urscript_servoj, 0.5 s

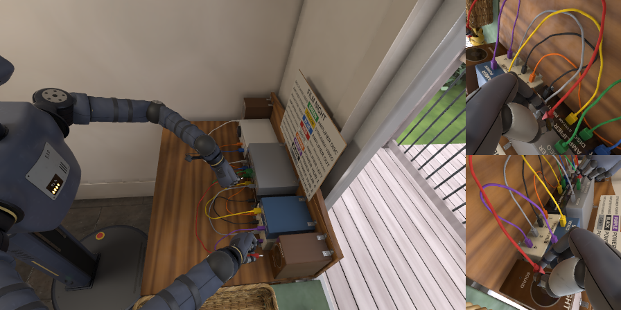R joints 95 44 -114 83 103 -24 -69, 687 -206 125, 63 -15 -76, 8 99 -13, 0, tips 14 37 124, 16 57 126, 6 45 63, -10 43 56, -22 42 51. L joints 67 26 -69 86 49 -69 -51, 667 99 124, 63 39 -67, -8 89 45, 0, tips 14 -36 124, 16 -56 125, 7 -45 62, -10 -42 56, -22 -41 51. Torso joints 680. Base. Camera 531 -439 870, 14 66 -74, 99 -12 9
servoj([1.6649, 0.7669, -1.9821, 1.4466, 1.8023, -0.4205, -1.2114]) # right
rq_move(255) # right
set_thumb([0.014, 0.037, 0.124]) # right
set_index([0.016, 0.057, 0.126]) # right
set_middle([0.006, 0.045, 0.063]) # right
set_ring([-0.010, 0.043, 0.056]) # right
set_little([-0.022, 0.042, 0.051]) # right
servoj([1.1760, 0.4480, -1.1957, 1.4972, 0.8498, -1.1983, -0.8867]) # left
rq_move(255) # left
set_thumb([0.014, -0.036, 0.124]) # left
set_index([0.016, -0.056, 0.125]) # left
set_middle([0.007, -0.045, 0.062]) # left
set_ring([-0.010, -0.042, 0.056]) # left
set_little([-0.022, -0.041, 0.051]) # left
set_torso([0.680])
set_base([0.000, 0.000, 0.0000])

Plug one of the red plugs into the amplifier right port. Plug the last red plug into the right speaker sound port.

servoj([1.3677, 0.6472, -1.7506, 1.1020, 2.0749, -0.4973, -1.7640]) # right
set_thumb([0.017, 0.050, 0.120]) # right
set_index([0.018, 0.043, 0.121]) # right
set_middle([0.006, 0.045, 0.062]) # right
set_little([-0.021, 0.041, 0.051]) # right
servoj([1.1079, 0.3290, -1.2409, 1.2000, 0.8749, -0.9959, -1.1031]) # left
rq_move(254) # left
set_thumb([0.018, -0.060, 0.114]) # left
set_index([0.021, -0.033, 0.114]) # left
set_middle([0.006, -0.045, 0.063]) # left
set_ring([-0.011, -0.043, 0.056]) # left
set_little([-0.021, -0.041, 0.051]) # left
set_base([0.000, 0.000, -0.0002])
